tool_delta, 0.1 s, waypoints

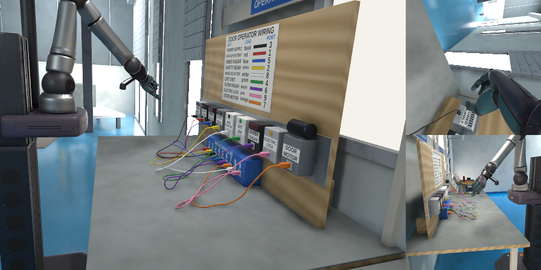R -228 140 1526, 69 68 25, -34 0 94, 16, tips 15 25 125, 15 69 126, 7 43 74, -10 41 66, -22 39 59. Base. Camera 392, 1 21 98, 100 -6 0

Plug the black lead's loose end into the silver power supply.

done
